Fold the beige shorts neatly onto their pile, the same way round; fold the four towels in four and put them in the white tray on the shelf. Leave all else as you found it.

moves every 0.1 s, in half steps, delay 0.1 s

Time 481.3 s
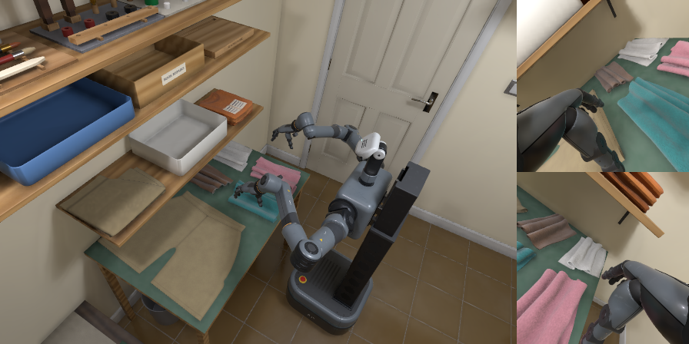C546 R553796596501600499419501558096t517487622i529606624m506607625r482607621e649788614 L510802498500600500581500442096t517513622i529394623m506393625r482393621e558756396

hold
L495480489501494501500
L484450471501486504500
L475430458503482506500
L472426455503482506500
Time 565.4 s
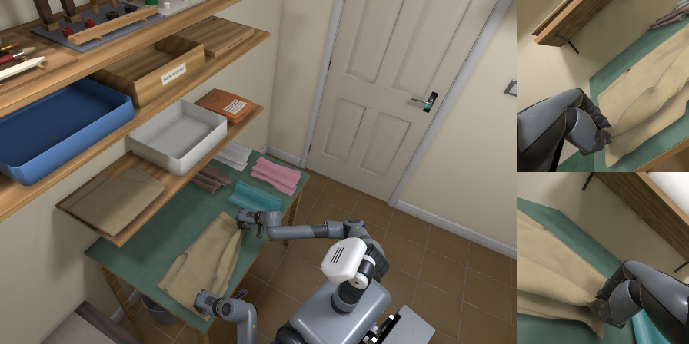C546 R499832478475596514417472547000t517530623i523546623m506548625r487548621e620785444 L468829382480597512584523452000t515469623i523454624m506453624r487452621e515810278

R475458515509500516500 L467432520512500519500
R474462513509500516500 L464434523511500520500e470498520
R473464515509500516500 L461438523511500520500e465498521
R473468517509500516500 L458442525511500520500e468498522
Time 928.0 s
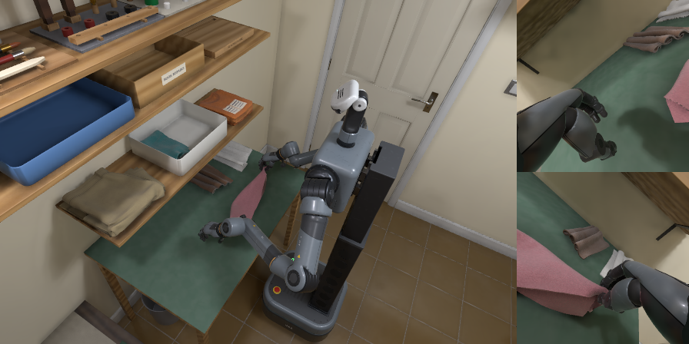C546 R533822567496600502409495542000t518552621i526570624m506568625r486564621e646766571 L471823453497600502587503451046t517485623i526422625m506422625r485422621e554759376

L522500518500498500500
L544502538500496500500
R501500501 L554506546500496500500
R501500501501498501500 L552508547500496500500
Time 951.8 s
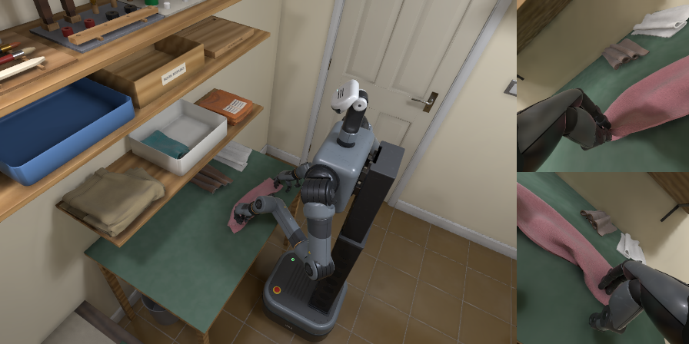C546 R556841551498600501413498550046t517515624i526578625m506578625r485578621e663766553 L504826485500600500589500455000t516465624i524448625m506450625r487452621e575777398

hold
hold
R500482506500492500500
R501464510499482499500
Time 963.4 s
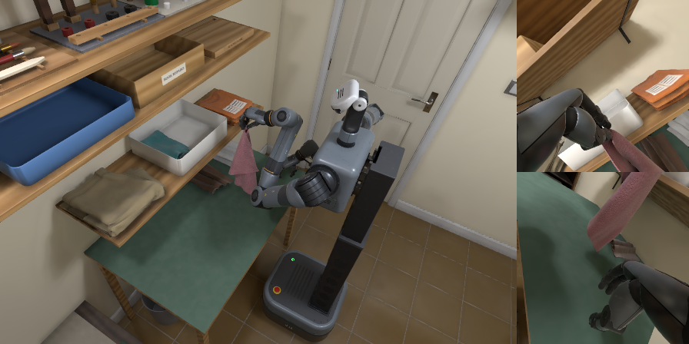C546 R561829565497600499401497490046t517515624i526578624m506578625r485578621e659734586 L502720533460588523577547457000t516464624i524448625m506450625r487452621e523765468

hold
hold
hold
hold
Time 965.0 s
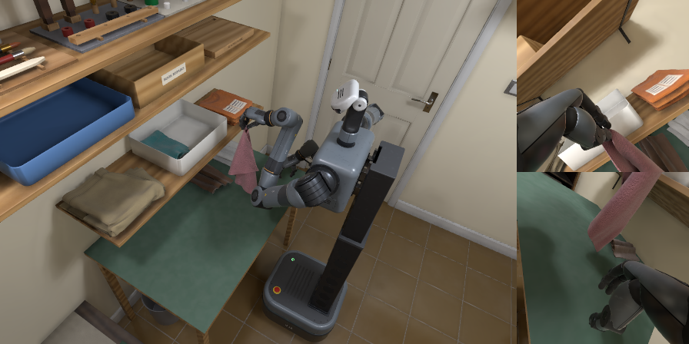C546 R561829565497600499401497490046t517515624i526578624m506578625r485578621e659734586 L502720533460588523577547457000t516464624i524448625m506450625r487452621e523765468

hold
hold
hold
hold
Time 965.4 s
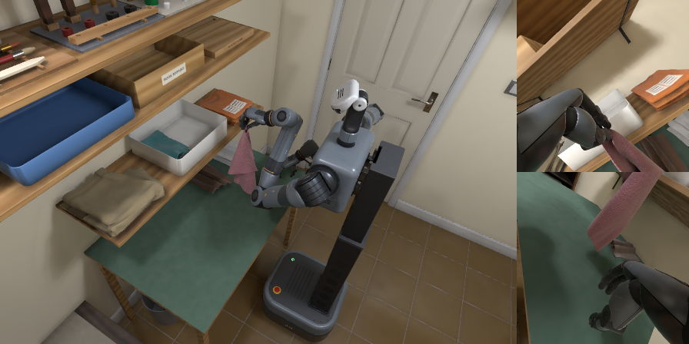C546 R561829565497600499401497490046t517515624i526578624m506578625r485578621e659734586 L502720533460588523577547457000t516464624i524448625m506450625r487452621e523765468

hold
hold
hold
hold
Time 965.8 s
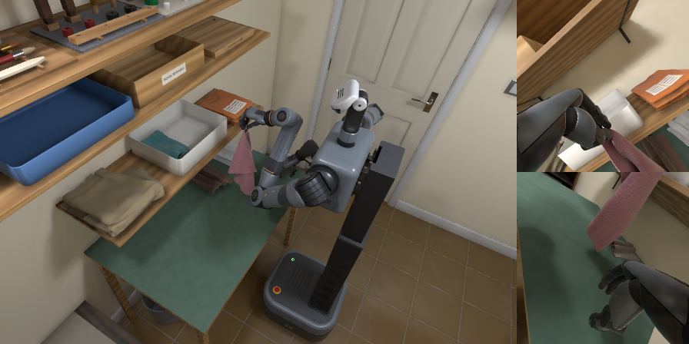C546 R561829565497600499401497490046t517515624i526578624m506578625r485578621e659734586 L502720533460588523577547457000t516464624i524448625m506450625r487452621e523765468

hold
hold
hold
hold
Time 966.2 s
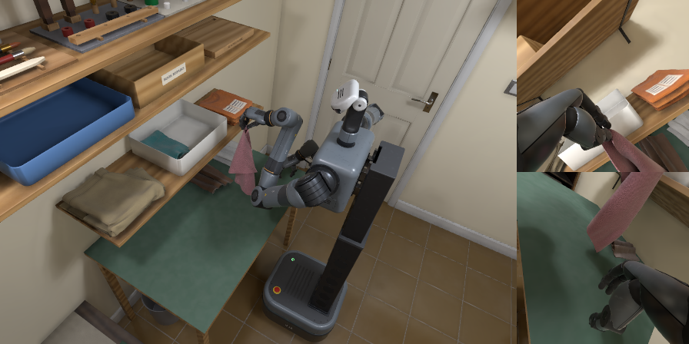C546 R561829565497600499401497490046t517515624i526578624m506578625r485578621e659734586 L502720533460588523577547457000t516464624i524448625m506450625r487452621e523765468

hold
hold
hold
hold
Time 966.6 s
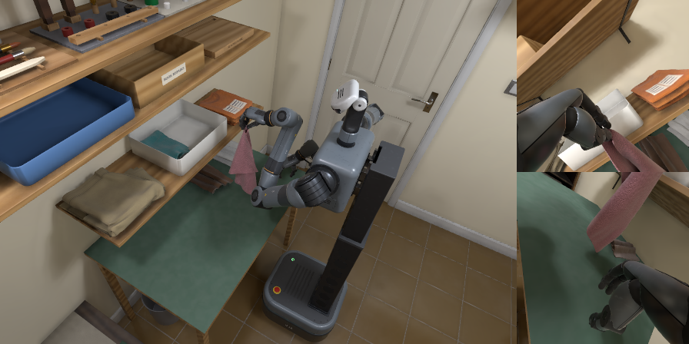C546 R561829565497600499401497490046t517515624i526578624m506578625r485578621e659734586 L502720533460588523577547457000t516464624i524448625m506450625r487452621e523765468

hold
hold
hold
hold
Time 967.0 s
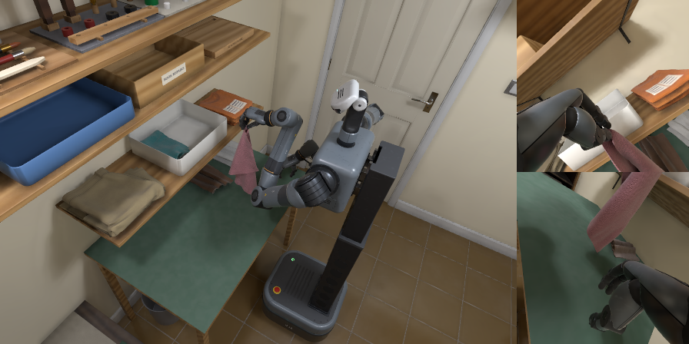C546 R561829565497600499401497490046t517515624i526578624m506578625r485578621e659734586 L502720533460588523577547457000t516464624i524448625m506450625r487452621e523765468

hold
hold
hold
hold
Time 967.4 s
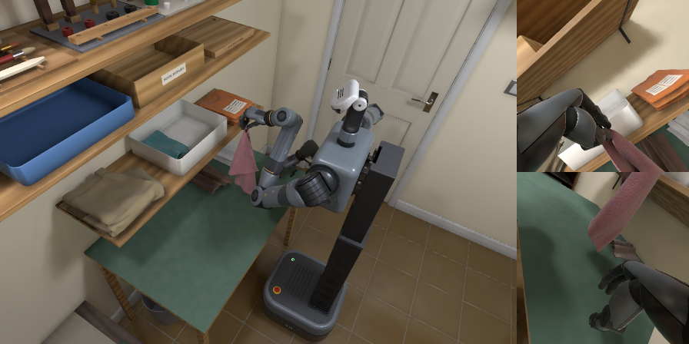C546 R561829565497600499401497490046t517515624i526578624m506578625r485578621e659734586 L502720533460588523577547457000t516464624i524448625m506450625r487452621e523765468

hold
hold
hold
hold
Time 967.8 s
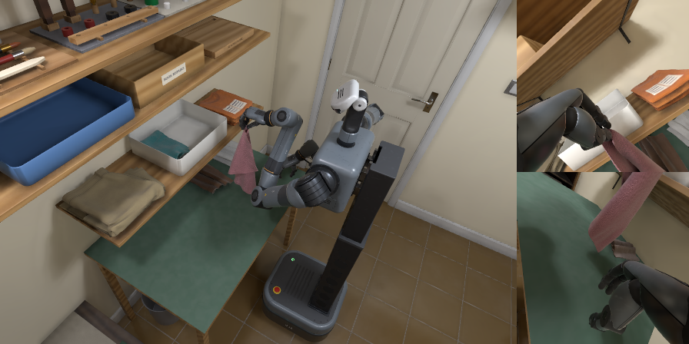C546 R561829565497600499401497490046t517515624i526578624m506578625r485578621e659734586 L502720533460588523577547457000t516464624i524448625m506450625r487452621e523765468

hold
R482498495500506500500 L493518487499504499500
R464496490501510501500 L485536475496506496500
R457494486501512501500 L478542468495508491500
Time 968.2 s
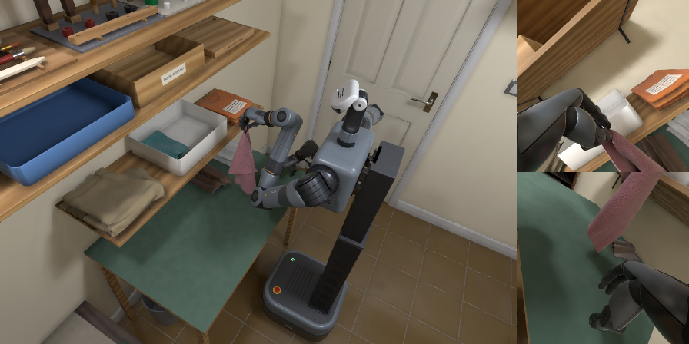C546 R560829564497600499400497492046t517515624i526578624m506578625r485578621e659736586 L501722532460589523577546456000t516464624i524448625m506450625r487452621e524766467

R459494486500512500500 L480542467495508491500
R462496486500510500500 L481540468495506491500
R465498486501508501500e479534495 L481538468495504491500
R466498488500508503500 L481538468493504493500
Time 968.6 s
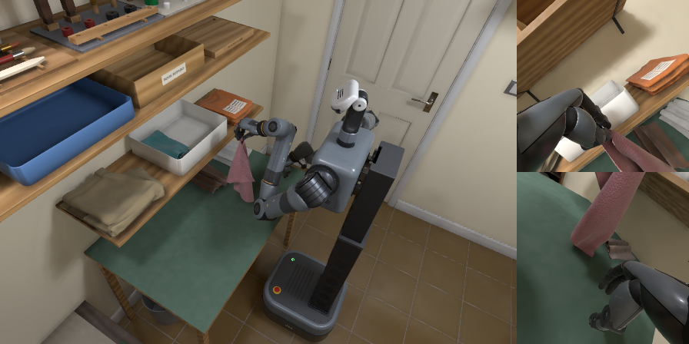C546 R551828561497600500400497500046t517515624i526578624m506578625r485578621e655744584 L497731525467592522577539450000t516464624i524448625m506450625r487452621e527773457

R466498488499508501500 L480538467493504493500
R468498486500508500500 L479538465495504491500
R469498485501508501500 L479538465493502490500e500512453
R471498486501508501500 L479538465492502491500e488506446
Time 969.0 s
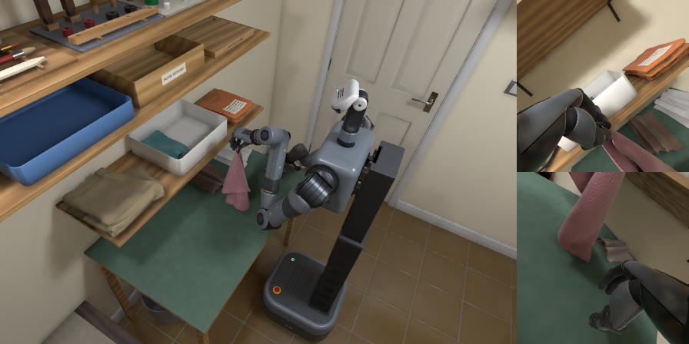C546 R543828559496600500400496506046t517515624i526578624m506578625r485578621e651751583 L493739518474595518578532446000t516465624i524448625m506450625r487452621e531777449

R469498488500508500500 L479536465493504493500e497506450
R472500488500506500500 L477534464495504491500e511510459
R476500486500506503500 L477534464495504491500e519510468
R478498485500508503500 L476532462495504491500e528512480
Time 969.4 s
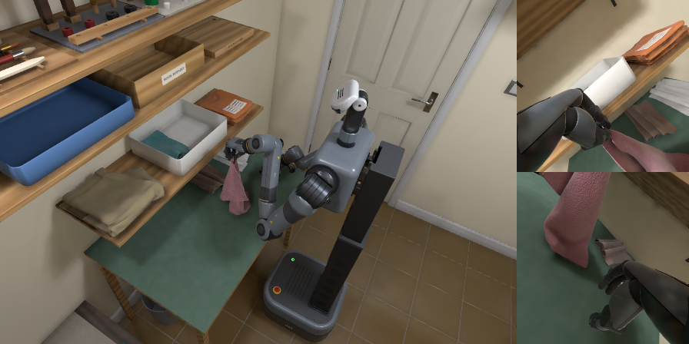C546 R537828556496600501401496512046t517515624i526578624m506578625r485578621e646758580 L488748510480597514578524443000t516465624i524448625m506450625r487452621e530779438

R481498485500508500500 L477530464493504493500e525512485
R486500491500504500500 L487520477
R494500497 L496506493499500499500
hold
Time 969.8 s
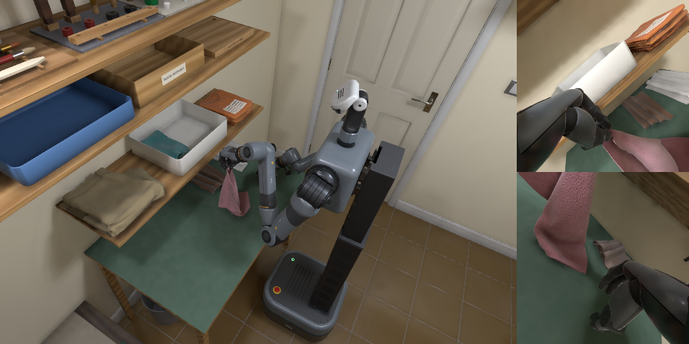C546 R533828553495600501401495516046t517515624i526578624m506578625r485578621e643763577 L484754503486598511578518440000t516465624i524448625m506450625r487452621e535781435

L501498501
hold
hold
hold
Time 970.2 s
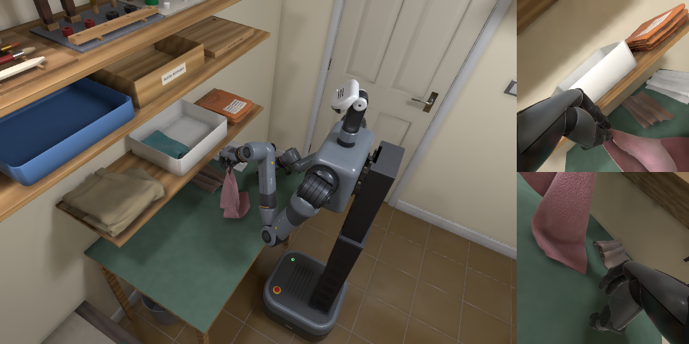C546 R533828553495600501401495516046t517515624i526578624m506578625r485578621e643763577 L484754503486598511578518440000t516465624i524448625m506450625r487452621e535781435

hold
hold
hold
hold
